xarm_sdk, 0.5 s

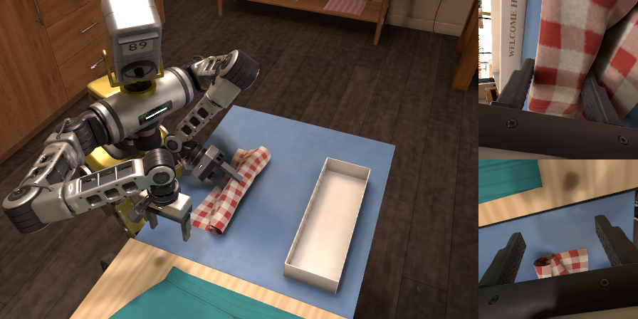R 414 -201 892, -1 0 -100, -94 -35 1, 80. L 348 77 800, 81 31 -49, -46 -18 -87, 53. Base. Camera 995 -550 1726, -52 52 -68, 71 71 0
right.set_servo_cartesian([414.4, -201.3, 892.0, 179.5, 0.4, -69.2])
right.set_gripper_position(616)
left.set_servo_cartesian([348.4, 76.9, 800.4, -119.5, -0.2, -69.3])
left.set_gripper_position(406)
base.move(0.0, 0.0, 0.0)

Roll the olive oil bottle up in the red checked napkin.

right.set_servo_cartesian([414.6, -201.1, 892.1, 179.5, 0.4, -69.2])
left.set_servo_cartesian([340.7, 74.3, 805.4, -119.2, -0.1, -69.2])
left.set_gripper_position(462)
base.move(-0.2, 0.0, 0.0)
